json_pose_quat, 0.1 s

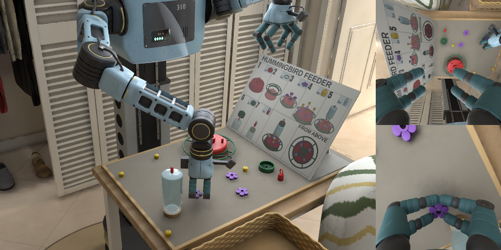R 521 -153 33, 0 0 -100, 79 -61 0, 0, tips 19 -5 108, 19 8 109, -19 16 109, -19 -16 109. L 446 156 378, 0 0 -100, 0 -100 0, 45, tips 19 31 115, 19 -31 115, -19 -31 115, -19 31 115. Base. Camera 1225 -672 711, -73 50 -46, 55 83 1
{"right": {"position": [0.521, -0.153, 0.033], "rotation": [0.001, 0.897, 0.443, 0.000], "gripper": 0.000, "thumb": [0.019, -0.005, 0.108], "index": [0.019, 0.008, 0.109], "middle": [-0.019, 0.016, 0.109], "ring": [-0.019, -0.016, 0.109]}, "left": {"position": [0.446, 0.156, 0.378], "rotation": [0.000, -1.000, 0.000, 0.001], "gripper": 0.045, "thumb": [0.019, 0.031, 0.115], "index": [0.019, -0.031, 0.115], "middle": [-0.019, -0.031, 0.115], "ring": [-0.019, 0.031, 0.115]}, "base": [0.000, 0.000, 0.000]}

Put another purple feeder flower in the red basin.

{"right": {"position": [0.494, -0.130, 0.046], "rotation": [0.000, 0.936, 0.351, 0.000], "thumb": [0.019, -0.003, 0.108], "index": [0.019, 0.006, 0.107], "middle": [-0.019, 0.014, 0.108], "ring": [-0.019, -0.014, 0.108]}, "left": {"gripper": 0.046, "thumb": [0.018, 0.031, 0.115]}}
